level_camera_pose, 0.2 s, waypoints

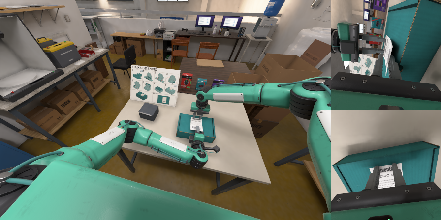R 218 591 485, 0 100 0, 98 0 -22, 29. L 198 584 387, 21 23 95, -5 97 -23, 13. Base. Camera 679, 0 73 69, 100 0 0
R554648371500600500598500478029 L549646347521523595495597477013 B500500500

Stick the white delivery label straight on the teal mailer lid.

R555650371500600499598500478030 L549646345521523595495597477013
